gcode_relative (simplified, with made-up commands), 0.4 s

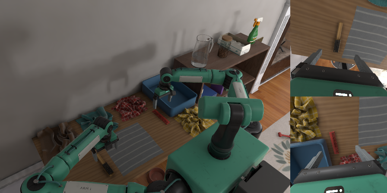R 594 -247 160, -2 5 -100, 1 100 5, 110. L 499 215 141, 0 -1 -100, -1 -100 1, 110. Base. Camera -157 535 1158, 57 -49 -66, -62 -78 4

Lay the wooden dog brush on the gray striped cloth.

T1 G91 G1 X5.4 Y11.9 Z3.9 A-2.1 B-1.2 C0.6 S110.0
